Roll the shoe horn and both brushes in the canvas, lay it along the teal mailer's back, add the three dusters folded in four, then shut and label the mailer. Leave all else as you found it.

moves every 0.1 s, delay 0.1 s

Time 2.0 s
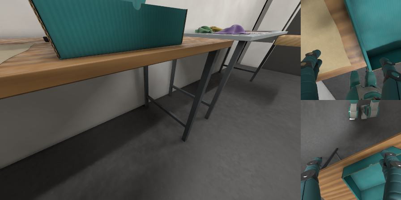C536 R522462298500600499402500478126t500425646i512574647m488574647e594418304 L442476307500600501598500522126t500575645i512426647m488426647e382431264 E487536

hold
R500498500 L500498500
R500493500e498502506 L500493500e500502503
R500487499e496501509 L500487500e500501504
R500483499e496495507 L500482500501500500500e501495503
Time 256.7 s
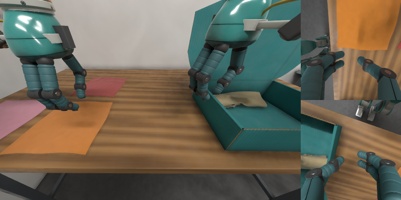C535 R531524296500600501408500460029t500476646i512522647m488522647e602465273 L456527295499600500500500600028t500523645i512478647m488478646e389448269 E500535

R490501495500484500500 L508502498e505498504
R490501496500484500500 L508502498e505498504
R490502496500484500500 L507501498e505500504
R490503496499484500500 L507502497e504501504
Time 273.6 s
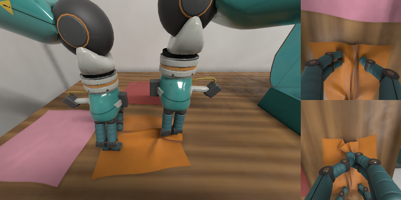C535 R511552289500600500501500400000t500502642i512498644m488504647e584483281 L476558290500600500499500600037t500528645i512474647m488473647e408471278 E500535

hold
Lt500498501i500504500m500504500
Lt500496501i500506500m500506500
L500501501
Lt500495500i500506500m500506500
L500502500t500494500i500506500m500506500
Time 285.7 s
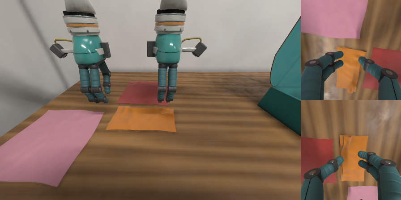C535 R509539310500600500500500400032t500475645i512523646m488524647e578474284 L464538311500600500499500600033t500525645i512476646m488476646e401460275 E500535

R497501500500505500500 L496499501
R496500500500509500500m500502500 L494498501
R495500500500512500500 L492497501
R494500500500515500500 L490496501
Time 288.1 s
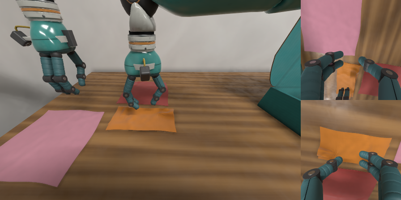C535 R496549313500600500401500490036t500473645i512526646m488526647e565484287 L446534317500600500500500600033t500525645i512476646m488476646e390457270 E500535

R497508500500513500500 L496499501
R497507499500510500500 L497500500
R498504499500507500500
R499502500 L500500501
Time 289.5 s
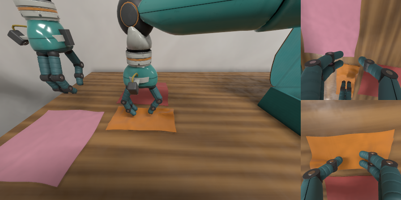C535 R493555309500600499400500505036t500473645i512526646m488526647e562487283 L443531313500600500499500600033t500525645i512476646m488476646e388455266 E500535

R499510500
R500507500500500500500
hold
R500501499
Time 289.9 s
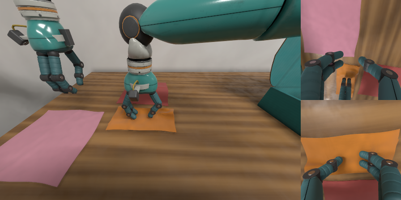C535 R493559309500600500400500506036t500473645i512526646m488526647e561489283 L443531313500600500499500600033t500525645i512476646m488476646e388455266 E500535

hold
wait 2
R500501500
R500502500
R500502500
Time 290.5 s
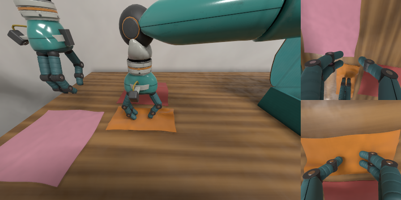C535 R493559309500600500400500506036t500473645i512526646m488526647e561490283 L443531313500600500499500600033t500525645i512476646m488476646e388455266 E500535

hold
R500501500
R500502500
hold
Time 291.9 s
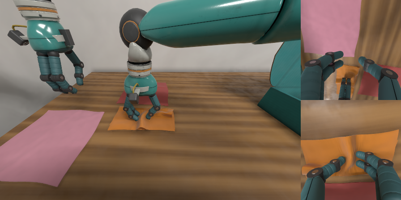C535 R493560309499600500400499506020t500481645i512518646m488517646e561490283 L443531313500600500499500600033t500525645i512476646m488476646e388455266 E500535

Rt500504500i500496500m500495500
Rt500504500i500496500m500495500
Rt500504500i500496500m500495500
Rt500504500i500496500m500495500
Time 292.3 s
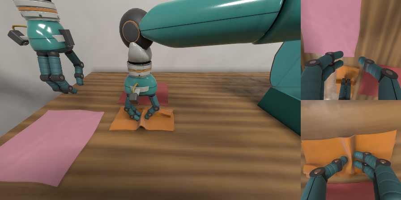C535 R493560309499600500400499506011t500485645i512513646m488512646e561490283 L443531313500600500499500600033t500525645i512476646m488476646e388455266 E500535

Rt500504500i500496500m500495500
Rt500504500i500496500m500495500
Rt500505500i500496500m500495500
Rt500505500i500496500m500495500
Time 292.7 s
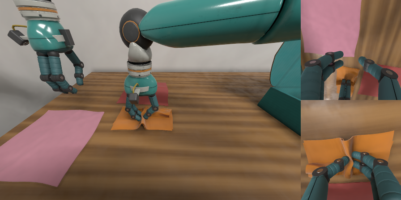C535 R493560309500600500400500506002t500489646i512509646m488507646e561490283 L443531313500600500499500600033t500525645i512476646m488476646e388455266 E500535

Rt500505500i500496500m500495500
Rt500501500i500495500m500495500
Rt500501499i500495500m500496499
Ri500494500m500499499
R501501500i500494499
Rt500508497i500496498m500494498
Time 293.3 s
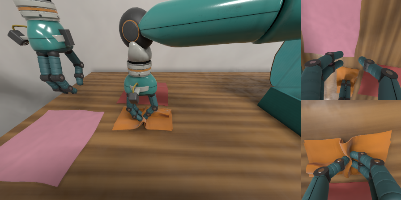C535 R492560309500600500400499506000t500488646i512505647m488506647e561490283 L443531313500600500499500600033t500525645i512476646m488476646e388455266 E500535

Rt500517492i500490494m500487494
Rt500525486i500484490m500481490
Rt500526485i500482490m500480489
R500501500
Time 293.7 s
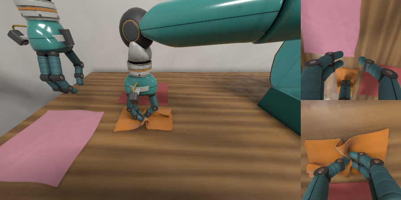C535 R493560309500600500400500506000t500490646i512504646m488505647e561490283 L443531313500600500499500600033t500525645i512476646m488476646e388455266 E500535

hold
R500502500
hold
Rm500480490
hold
R500501500
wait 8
R500498500
R500494500
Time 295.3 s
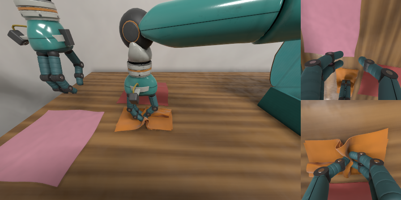C535 R493560309500600500400500506000t500490646i512504646m488505647e561490283 L443531313500600500499500600033t500525645i512476646m488476646e388455266 E500535

R500488501
R500484500
R500481499
R500478500
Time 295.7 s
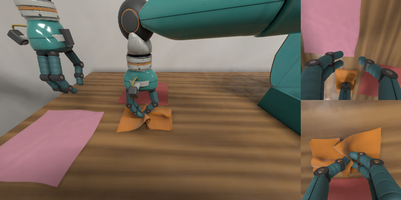C535 R493555309500600500400500506000t500490645i512504646m488505647e562488283 L443531313500600500499500600033t500525645i512476646m488476646e388455266 E500535

R500477500
R500477499500499500500
R500478499
R501478499500499500500
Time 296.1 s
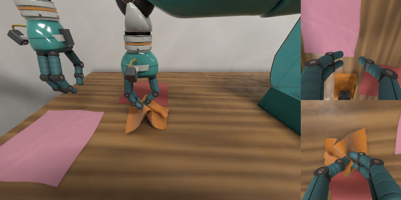C535 R493544309500600500400500505000t500490645i512504646m488505647e563482285 L443531313500600500499500600033t500525645i512476646m488476646e388455266 E500535

R502478499
R502478499500499500500
R502480498499498500500
R501483498
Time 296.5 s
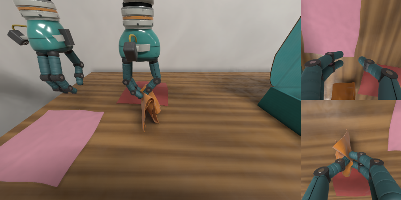C535 R493534308500600500400500504000t500490645i512504646m488505647e564477285 L443531313500600500499500600033t500525645i512476646m488476646e388455266 E500535

R501487498
R501491499
hold
R500499500
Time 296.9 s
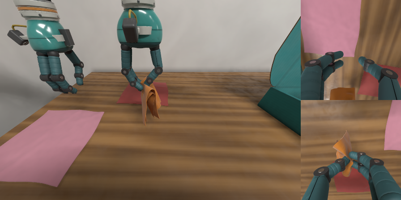C535 R494529308499600500400499503000t500490645i512504646m488505647e565475286 L443531313500600500499500600033t500525645i512476646m488476646e388455266 E500535

hold
hold
hold
hold
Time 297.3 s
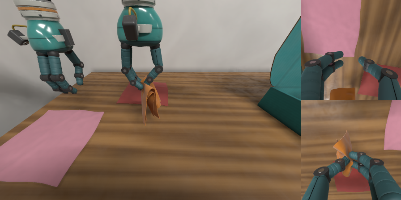C535 R494529308500600500400500503000t500490645i512504646m488505647e565475286 L443531313500600500499500600033t500525645i512476646m488476646e388455266 E500535

hold
hold
hold
hold
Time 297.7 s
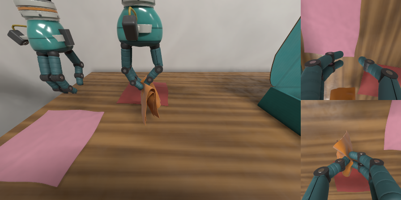C535 R494529308500600500400500503000t500490645i512504646m488505647e565475286 L443531313500600500499500600033t500525645i512476646m488476646e388455266 E500535

hold
hold
R506498499
R513494498
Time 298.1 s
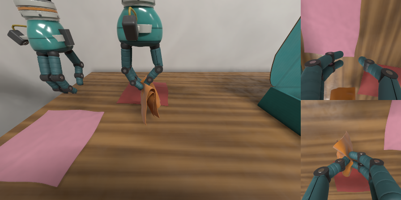C535 R494529307500600500400500503000t500490645i512504646m488505647e566475286 L443531313500600500499500600033t500525645i512476646m488476646e388455266 E500535

R520491497500499500500e520492498
R527489495
R533487494500499499500
R537486493
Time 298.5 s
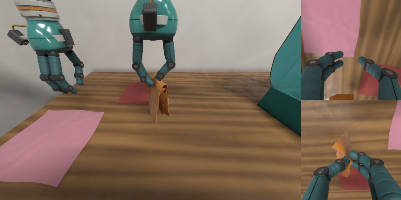C535 R506527309500600500400500503000t500490645i512504646m488505647e578474287 L444533317500600500500500600033t500525645i512476646m488476646e390457270 E500535

R539486493500499500500
R539488493
R540489492
R539491491500499499500
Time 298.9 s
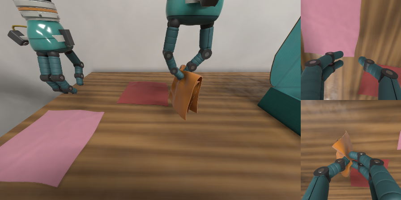C535 R523521306500600500400500502000t500490645i512504646m488505647e595471281 L444533317500600500500500600033t500525645i512476646m488476646e390457270 E500535

R540492491
R540493490
R540493490
R540494489
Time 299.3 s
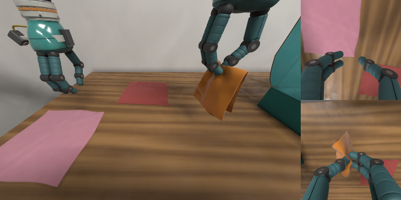C535 R541517301500600501400500501000t500490645i512504646m488505647e610468271 L444533317500600500500500600033t500525645i512476646m488476646e390457270 E500535

R540494489e532488471
R540494489500499500500
R540495489
R540496490
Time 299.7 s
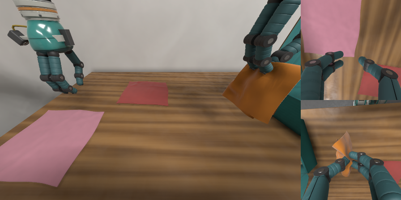C535 R557513293500600501400500499000t500490645i512504646m488505647e623461255 L443531313500600500499500600033t500525645i512476646m488476646e388455266 E500535

R541497491
R541498492
R541499494499499499500
R541500495499500498500
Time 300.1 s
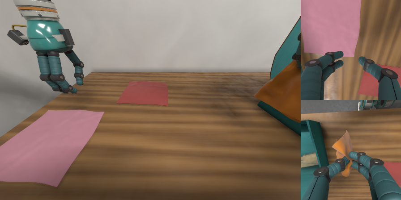C535 R575511290500600501400500499000t500490645i512504646m488505647e632456239 L443531313500600500499500600033t500525645i512476646m488476646e388455266 E500535

R542500496500500497500
R541500496500500497500
R541500496500500497500
R542500496500500497500
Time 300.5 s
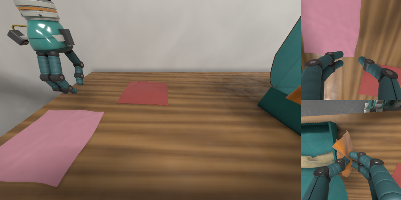C535 R594511288504600500400504498000t500490645i512504646m488505647e636450227 L443531313500600500499500600033t500525645i512476646m488476646e388455266 E500535

R542500497500500497500
R542501497500500497500
R541501498501500497500
R541500498500500497500
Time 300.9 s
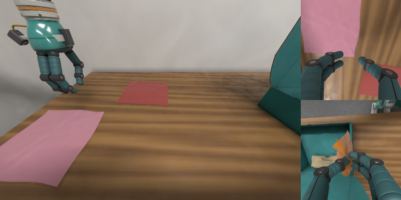C535 R612512286508600500400508498000t500490645i512504646m488505647e636444217 L443531313500600500499500600033t500525645i512476646m488476646e388455266 E500535

R541500498500500497500
R541501499500500497500
R541503499500500497500
R541505500500500497500
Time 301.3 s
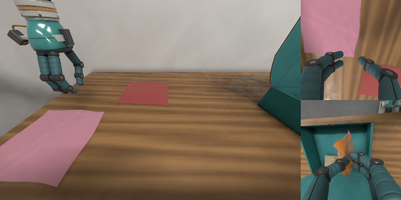C535 R631512286512599500401512498000t500490645i512504646m488505647e636442213 L443531313500600500499500600033t500525645i512476646m488476646e388455266 E500535

R542508500500500496500
R541511500500500496500
R539512500501500497500
R538513500501500497500
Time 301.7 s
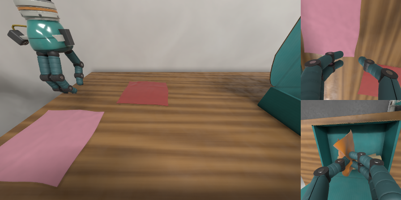C535 R649516286517599500401517498000t500490646i512504646m488505647e636443213 L443531313500600500499500600033t500525645i512476646m488476646e388455266 E500535

R536517500500500496500
R533519500500500497500
R530521500500500497500
R525522500
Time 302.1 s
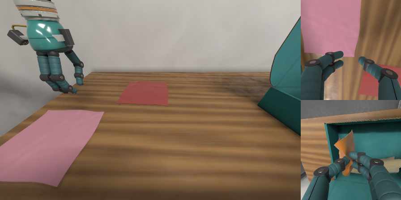C535 R663522286520598500402520498000t500490646i512504646m488505647e637446215 L443531313500600500499500600033t500525645i512476646m488476646e388455266 E500535

R517518500500500498500
R512512501
R506506500
hold
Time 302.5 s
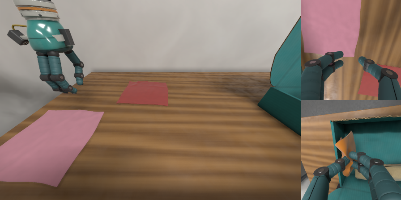C535 R672530286523597500403523498000t500490646i512504646m488504647e638451218 L443531313500600500499500600033t500525645i512476646m488476646e388455266 E500535

hold
hold
hold
hold
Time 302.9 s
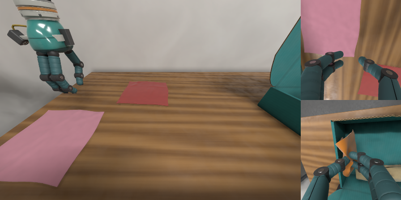C535 R672530286523597500403523498000t500490646i512504646m488504647e638451218 L443531313500600500499500600033t500525645i512476646m488476646e388455266 E500535

hold
hold
hold
hold
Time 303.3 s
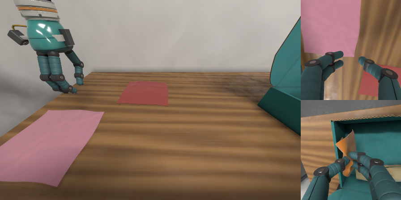C535 R672530286523597500403523498000t500490646i512504646m488504647e638451218 L443531313500600500499500600033t500525645i512476646m488476646e388455266 E500535

hold
R500503501
R500507501
R500510500500501500500
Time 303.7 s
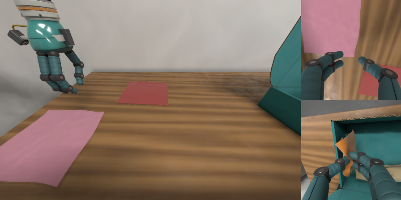C535 R672531286523597500403523498000t500490646i512504646m488504647e638452219 L443531313500600500499500600033t500525645i512476646m488476646e388455266 E500535

R500512500
R500514501e500502504
R498514501
R493512501501500499500
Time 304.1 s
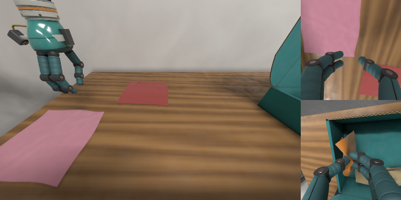C535 R673536286523597500403523499000t500490646i512504646m488504647e638453220 L443531313500600500499500600033t500525645i512476646m488476646e388455266 E500535

R488510500
R486510499500500499500
R486511500500500499500
R487511500500500499500
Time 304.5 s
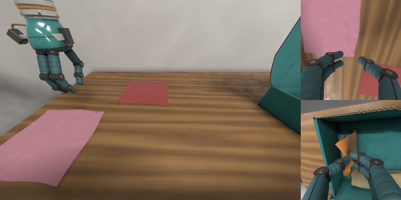C535 R668540286524597501403524499000t500490646i512504646m488504647e638453220 L443531313500600500499500600033t500525645i512476646m488476646e388454266 E500535

R487511500500500499500
R487511500500500499500
R487511500500500499500
R488511500500500498500
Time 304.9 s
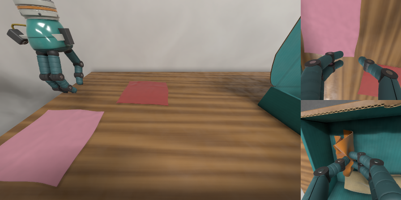C535 R662546286526597501403526499000t500490646i512504646m488504647e638455221 L443531313500600500499500600033t500525645i512476646m488476646e388455266 E500535

R488511500
R487512500500500499500
R488511500500500498500
R487511500
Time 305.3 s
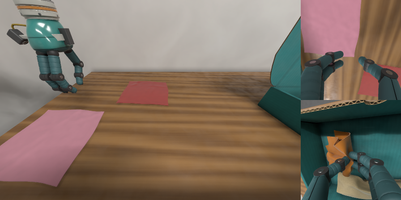C535 R656551286528596501404528499000t500490646i512504646m488504647e638457222 L443531313500600500499500600033t500525645i512476646m488476646e388455266 E500535

R487510500500500499500
R488509500500500499500
R490507500500500499500
R491506500500500499500
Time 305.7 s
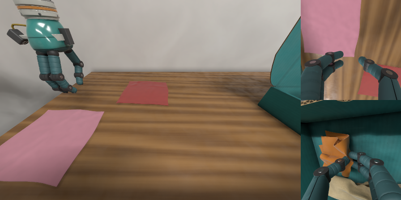C535 R651555286530595501405530499000t500490646i512504646m488504647e638459223 L443531313500600500499500600033t500525645i512476646m488476646e388455266 E500535

R494504500
hold
hold
R500500500
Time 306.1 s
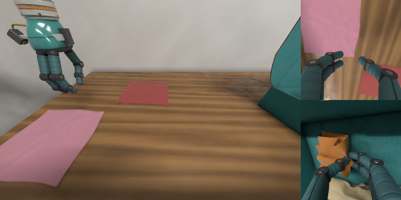C535 R649557286531595501405531499000t500490645i512504646m488504647e638460224 L443531313500600500499500600033t500525645i512476646m488476646e388454266 E500535

hold
Rt500524486m500481490
R499500500t500516491i500492495m500490494
R497500500t500499497i500508499m500506498
R495499501t500487500i500519501m500518500
R494499501t500483501i500520501m500520501
R493499500i500516501
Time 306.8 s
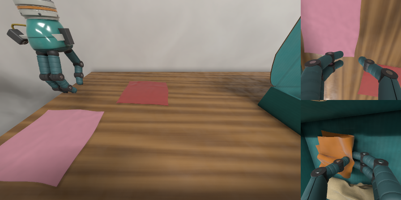C535 R647556286531595501405531499019t500481645i512517646m488517646e638460224 L443531313500600500499500600033t500525645i512476646m488476646e388455266 E500535

R493499500t500493500i500507500m500507500
R494499500t500498500m500502500
R496500500
Rt500501500
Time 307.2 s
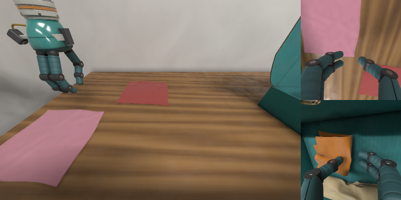C535 R644556286531595501405531499033t500474645i512524646m488524646e638460224 L443531313500600500499500600033t500525645i512476646m488476646e388455266 E500535

hold
hold
R498500500499500501500
R496499500499500503500
R495499500500500505500
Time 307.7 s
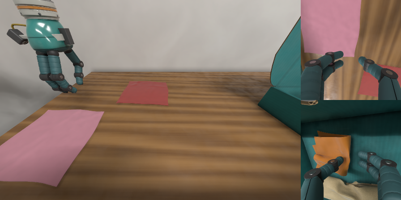C535 R643556286529596500404529499032t500475645i512524646m488524647e638461224 L443531313500600500499500600033t500525645i512476646m488476646e388455266 E500535

R494498500500500506500
R493494500500500508500
R493489500500500509500
R493483499499499509500
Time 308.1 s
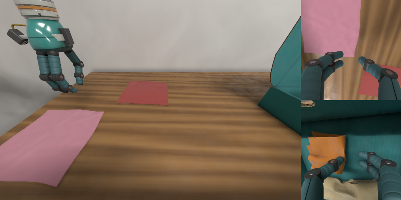C535 R640553286518598500402518499032t500475645i512524646m488524647e638458223 L443531313500600500499500600033t500525645i512476646m488476646e388454266 E500535

R494478500499498508500
R496475500500498506500
R497475500500497505500
R497475500500497505500
